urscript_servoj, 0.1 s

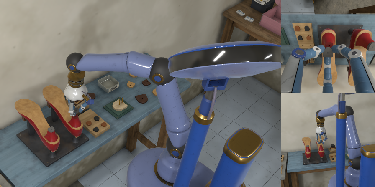R joints -17 17 7 93 -2 70 -34, 474 174 205, 0 0 -100, 52 85 0, 17, tips 0 -17 146, 14 9 147, -14 6 146. Torso joints 479. Base. Camera -392 917 1373, 44 -59 -68, -73 -67 12
servoj([-0.2955, 0.2911, 0.1289, 1.6265, -0.0434, 1.2235, -0.5855])
rq_move(225)
set_thumb([0.000, -0.017, 0.146])
set_index([0.014, 0.009, 0.147])
set_middle([-0.014, 0.006, 0.146])
set_torso([0.479])
set_base([0.000, 0.000, 0.0000])

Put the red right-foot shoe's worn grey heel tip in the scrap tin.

servoj([-0.2861, 0.2919, 0.1259, 1.6198, -0.0426, 1.2304, -0.5982])
rq_move(252)
set_thumb([0.000, 0.005, 0.134])
set_index([-0.013, -0.009, 0.125])
set_middle([0.013, -0.008, 0.126])
set_base([0.000, 0.000, 0.0001])
